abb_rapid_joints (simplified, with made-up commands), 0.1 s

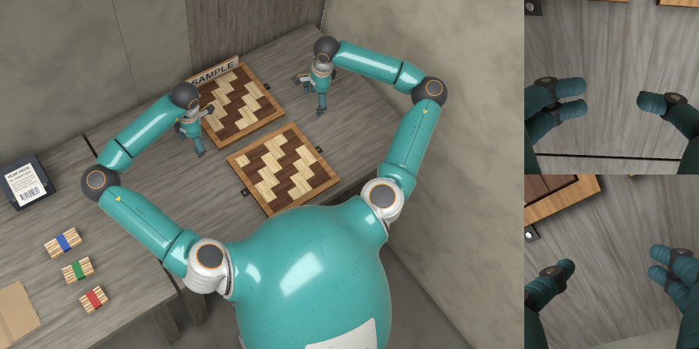R joints 123 80 -80 101 105 -92 55, 522 -263 91, -1 1 -100, 99 -12 -1, 73, tips 0 -45 145, 12 45 147, -12 44 147. L joints 116 63 -63 104 -80 101 -99, 501 143 97, 0 0 -100, -98 -22 0, 44, tips 0 31 130, 12 -29 131, -12 -30 131. Torso joints 344. Base. Camera -292 314 1423, 42 -22 -88, -37 -93 5
T_ROB_R: MoveAbsJ [123.1,80.5,-80.1,101.1,105.4,-92.1,55.3], v10, fine, tool0;
T_ROB_R: g_MoveTo 72.9;
T_ROB_R: Set_thumb [0.0,-45.5,145.4];
T_ROB_R: Set_index [11.5,44.5,146.7];
T_ROB_R: Set_middle [-11.5,44.5,146.8];
T_ROB_L: MoveAbsJ [115.8,63.5,-62.8,104.2,-79.9,100.6,-98.7], v10, fine, tool0;
T_ROB_L: g_MoveTo 43.6;
T_ROB_L: Set_thumb [0.0,31.1,129.9];
T_ROB_L: Set_index [11.5,-29.5,131.1];
T_ROB_L: Set_middle [-11.5,-29.7,131.1];
Set_torso [343.9];
Set_base [0.0,0.0,0.0];

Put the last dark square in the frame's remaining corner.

T_ROB_R: MoveAbsJ [123.6,80.6,-80.0,99.6,105.2,-93.2,56.1], v80, fine, tool0;
T_ROB_R: Set_thumb [0.0,-45.1,145.6];
T_ROB_R: Set_index [11.5,44.4,146.8];
T_ROB_R: Set_middle [-11.5,44.4,146.9];
T_ROB_L: g_MoveTo 43.4;
T_ROB_L: Set_thumb [0.0,31.3,130.0];
T_ROB_L: Set_index [11.5,-29.6,131.0];
T_ROB_L: Set_middle [-11.5,-29.8,131.0];
Set_base [0.0,-0.2,0.0];
